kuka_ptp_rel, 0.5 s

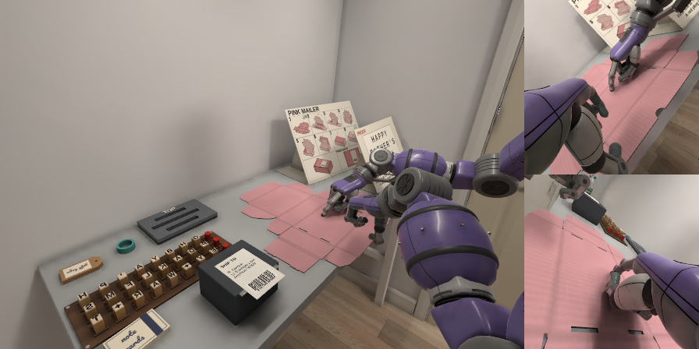R joints 41 24 -19 80 76 -60 -65, 514 -104 -9, 13 29 -95, 40 86 32, 0, tips 33 78 95, 29 109 121, 5 40 64, -10 37 59. L joints 26 27 -41 132 3 -74 28, 377 33 56, 13 -6 -99, -90 41 -14, 27, tips 17 -18 107, 16 -76 107, 6 -44 74, -10 -40 66. Torso joints 461. Base. Camera 177 614 449, 62 -68 -39, -73 -68 1

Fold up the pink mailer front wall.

R: PTP_REL {A1 8.76, A2 1.13, A3 -6.03, A4 0.59, A5 -2.18, A6 -11.38, A7 3.62}
R: SET_index({index_x 0.1, index_y 7.5, index_z -1.6})
L: PTP_REL {A1 -1.85, A2 -2.93, A3 -2.90, A4 -4.24, A5 -5.24, A6 3.34, A7 1.00}
L: GRIP(26.8)
